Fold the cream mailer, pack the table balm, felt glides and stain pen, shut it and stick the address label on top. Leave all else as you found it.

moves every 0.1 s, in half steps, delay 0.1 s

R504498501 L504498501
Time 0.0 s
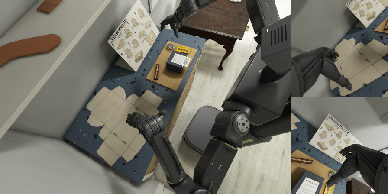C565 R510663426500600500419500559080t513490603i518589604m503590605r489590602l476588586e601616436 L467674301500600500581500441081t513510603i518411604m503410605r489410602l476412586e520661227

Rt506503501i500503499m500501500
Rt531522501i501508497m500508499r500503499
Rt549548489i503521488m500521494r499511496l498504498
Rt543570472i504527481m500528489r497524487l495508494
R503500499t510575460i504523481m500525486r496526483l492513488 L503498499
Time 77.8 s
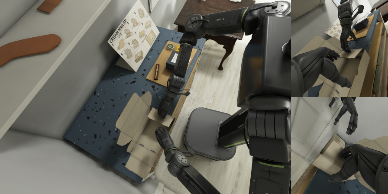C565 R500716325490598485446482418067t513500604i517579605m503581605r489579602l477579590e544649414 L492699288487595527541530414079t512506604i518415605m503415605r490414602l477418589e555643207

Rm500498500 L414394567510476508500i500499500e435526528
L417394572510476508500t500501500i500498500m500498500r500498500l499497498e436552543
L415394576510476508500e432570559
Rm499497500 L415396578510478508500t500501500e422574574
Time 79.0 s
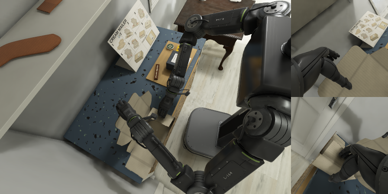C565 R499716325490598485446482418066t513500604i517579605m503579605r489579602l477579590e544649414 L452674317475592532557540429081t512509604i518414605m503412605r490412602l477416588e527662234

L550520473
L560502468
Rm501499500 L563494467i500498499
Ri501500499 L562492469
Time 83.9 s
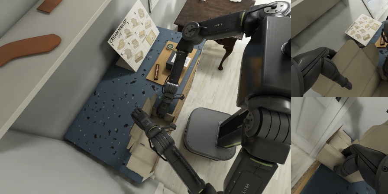C565 R496730324493599489451487414019t513526603i517557605m503558605r489560601l477557592e540650405 L471676306475591532557540429081t512509604i518412604m503412605r490412602l476413586e541655218

Rt501516495i500489497m500495499r500499500
R502498501t501517495i500488497r500498500l500498500
R503502499503500497500t502518494m500494499
R501508498509500493500t502519493i500486496m500493498r500498500
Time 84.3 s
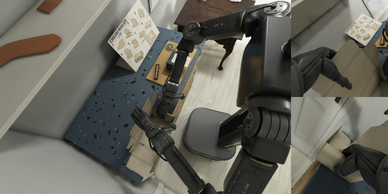C565 R496730324493599487451485414018t513527603i518557606m503558605r489559602l477557592e541651406 L471676306475591532557540429081t512509604i518412604m503412605r490412602l476413586e541655218

R501512498514500490500t502521492i499485496m500492498l500497499
R500516500515500486500
R500520500517500487500t502523491i499484495r500498500e477482462
R500524500517500487500t503525490l500499500e482490462
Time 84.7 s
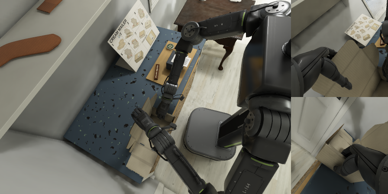C565 R496730324497600493451492413018t513526604i517556605m503557605r489558602l477555591e538648403 L471676306475591532557540429081t512509604i518412604m503412605r490412602l476413586e541655218

R501526503515500488500t503526489m501492498r500497500e492504469
R503528503512500490500t503528488i500484495l500499500e496510475
Rt503529487r500497499e500514483
R505526504506500494500t503530486i500483494m500491498r500497499
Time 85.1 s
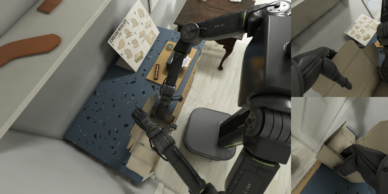C565 R496730324502600499451500413018t513525604i517555605m504557604r489557602l477554591e535645399 L471676306475591532557541429081t512509604i518412604m503412605r490412602l476413586e541655218

R504526506t504531485m500491497l500499500
Rt504532484i499482494 Li499501500
Rt504533483l500499500
Rt504534482i499482493m500491497l500499500
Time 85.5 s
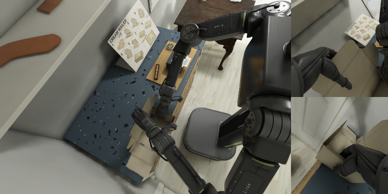C565 R495731323503600500451502413018t513525604i517554604m503556604r489556601l477553591e535646398 L471676306475591532557541429081t512509604i517413604m503412605r490412602l476413586e541655218

hold
R506522506t505536481i499481493m500490497r501497500l500498500 Li500499500
R506518506504502499500e510520501
R506510506506502502500t505538480i499480493e512522507
R504506506505502504500e515524512
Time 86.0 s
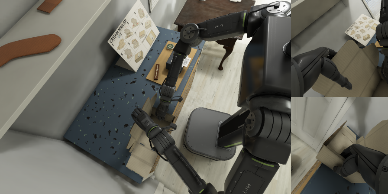C565 R496730323503600501451502413018t513525604i516555604m503557604r490556602l476553592e536647399 L471676306475591532557541429081t512509604i517412604m503412605r490412602l476413586e541655218

R504502506499502508500t506539478i501478492m501489496r500496499l501498500e515522516
R504502508490502509500
R504500508486502510500t507540476i503477491m501489496r500495499
R504498506481500510500
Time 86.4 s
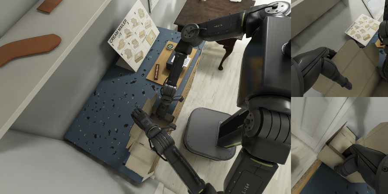C565 R496730324499600499451499413012t512529603i514552604m503554604r490554601l477552592e537649401 L471676306475591532557540429081t512509604i517411604m503412605r490412602l476413586e541656218

R505496504481500512500t507535478i504477490m501490496r500496499l500496499 Li501501501
R505492504481500512500t505529481i503476489m501489496
Rt505529482r500497499
hold
